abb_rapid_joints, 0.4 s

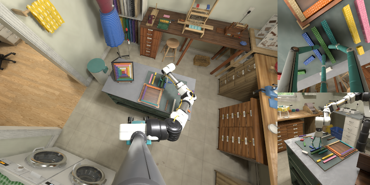R joints 54 43 -63 78 65 -85 20, 629 -352 48, 0 0 -100, 98 18 0, 38, tips 0 -25 199, 22 13 200, -22 12 199. Torso joints 485. Base. Camera 34 -10 1164, 36 0 -93, -1 -100 0
MoveAbsJ [53.9,42.7,-63.4,77.8,64.6,-84.9,19.9], vmax, fine, tool0;
g_MoveTo 37.8;
Set_thumb [0.0,-25.3,199.3];
Set_index [22.4,12.9,199.8];
Set_middle [-21.5,12.3,199.4];
Set_torso [485.3];
Set_base [0.0,0.0,0.0];

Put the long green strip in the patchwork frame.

MoveAbsJ [52.8,41.8,-63.9,75.9,63.7,-83.0,19.3], vmax, fine, tool0;
g_MoveTo 38.2;
Set_thumb [0.0,-25.4,199.2];
Set_index [22.4,12.8,199.8];
Set_middle [-21.7,12.5,199.5];
Set_base [0.0,0.1,0.0];
